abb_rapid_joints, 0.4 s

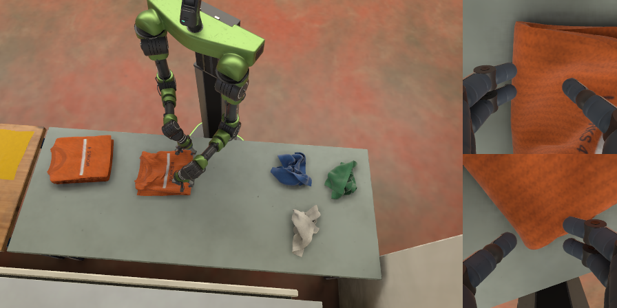R joints -43 -11 117 32 -82 128, 296 57 862, 0 0 -100, 12 -99 0, 44, tips 0 -31 146, 12 30 147, -12 30 146. L joints 0 -4 111 34 -84 125, 467 162 862, 0 0 -100, 53 -85 0, 44, tips 0 31 146, 12 -30 147, -12 -30 147. Torso joints 658. Base. Camera 824 682 2599, -35 -21 -91, -55 84 2
T_ROB_R: MoveAbsJ [-42.8,-10.9,117.4,31.8,-81.8,128.2], vmax, fine, tool0;
T_ROB_R: g_MoveTo 44.3;
T_ROB_R: Set_thumb [0.0,-31.4,145.7];
T_ROB_R: Set_index [11.5,30.1,146.6];
T_ROB_R: Set_middle [-11.5,29.9,146.4];
T_ROB_L: MoveAbsJ [0.3,-4.3,110.9,33.5,-84.1,124.9], vmax, fine, tool0;
T_ROB_L: g_MoveTo 43.6;
T_ROB_L: Set_thumb [0.0,30.7,145.9];
T_ROB_L: Set_index [11.5,-30.1,146.9];
T_ROB_L: Set_middle [-11.5,-29.9,146.5];
Set_torso [658.2];
Set_base [0.0,0.0,0.0];

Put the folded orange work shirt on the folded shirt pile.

T_ROB_R: MoveAbsJ [-42.3,-10.9,115.1,32.5,-80.4,126.0], vmax, fine, tool0;
T_ROB_R: g_MoveTo 44.5;
T_ROB_R: Set_thumb [0.0,-30.8,145.7];
T_ROB_R: Set_index [11.5,29.6,146.6];
T_ROB_R: Set_middle [-11.5,29.6,146.4];
T_ROB_L: MoveAbsJ [0.0,-4.6,109.1,33.5,-82.2,123.9], vmax, fine, tool0;
T_ROB_L: g_MoveTo 43.4;
T_ROB_L: Set_thumb [0.0,30.5,145.9];
T_ROB_L: Set_index [11.5,-29.6,146.9];
T_ROB_L: Set_middle [-11.5,-29.6,146.5];
